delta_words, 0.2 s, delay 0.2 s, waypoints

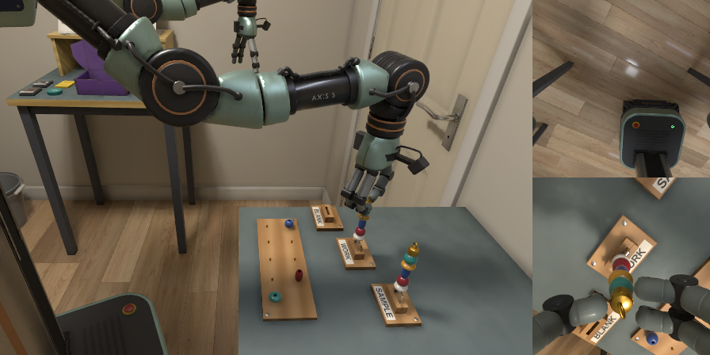R 202 377 530, 0 100 0, -71 0 -70, 18, tips 0 -18 129, 12 17 130, -12 17 131. L -53 295 1184, 0 100 0, 46 0 -89, 126, tips 0 75 145, 12 -74 147, -12 -74 147. Base. Camera 502, 2 52 85, 100 -4 0

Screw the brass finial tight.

R left 2 away 2 ccw 52 open 1t500500500i500500500m500500500 L right 0 tipaway 0 B500501500
